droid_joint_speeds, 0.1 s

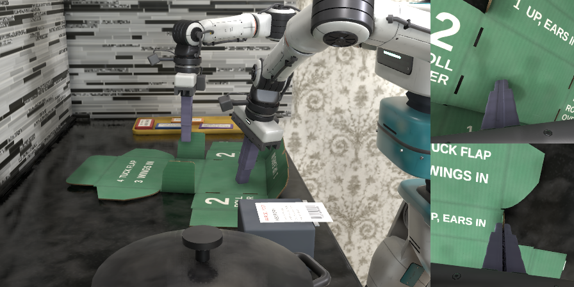R joints 95 27 -97 67 -85 86 -135, 586 -193 934, 3 -1 -100, -10 -100 0, 2. L joints 108 17 -120 104 -88 46 -67, 454 -19 885, 18 -28 -94, 43 -84 33, 0. Torso joints 355. Base. Camera 539 1078 1291, -2 -96 -28, -100 2 0

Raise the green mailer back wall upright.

[0.13, 0.32, -0.01, 0.78, -0.14, -0.10, 0.47, 1.00, 0.01, 0.01, 0.00, 0.02, -0.01, -0.01, 0.01, 1.00, 0.000, 0.000, 0.000, 0.00]
